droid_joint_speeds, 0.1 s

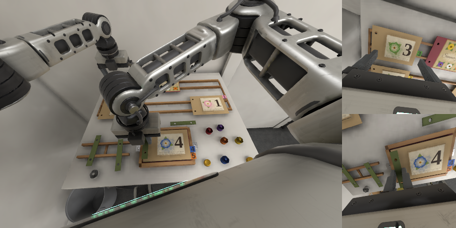R joints 94 10 -100 120 -91 80 -56, 269 17 853, 0 0 -100, -24 -97 0, 17. L joints 87 6 -90 45 87 -83 25, 603 68 862, 8 -2 -100, -24 -97 0, 110. Torso joints 342. Base. Head -17 55. Camera 109 -21 1204, 55 -17 -82, -29 -96 0

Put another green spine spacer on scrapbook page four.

[-0.07, 0.00, -0.08, -0.01, -0.10, -0.05, 0.00, 0.91, 0.00, 0.00, 0.00, -0.01, 0.00, 0.00, 0.00, 0.00, 0.000, 0.000, 0.000, 0.00, 0.00, 0.00]
